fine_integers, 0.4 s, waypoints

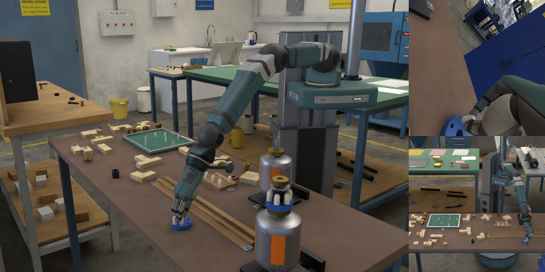R 566 -571 44, -11 -23 -97, 87 -50 2, 1, tips 16 36 124, 17 57 125, 6 45 63. Base. Camera 1526 -570 569, -95 7 -29, 8 100 -2
56648,-57058,4382,25788,14876,-3251,55,1551,3555,12378,1651,5688,12518,635,4532,6287,0,0,0

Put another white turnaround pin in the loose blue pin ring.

56651,-57106,3616,25780,14886,-3238,0,1716,4732,11988,1795,4584,12138,634,4531,6271,5,0,4
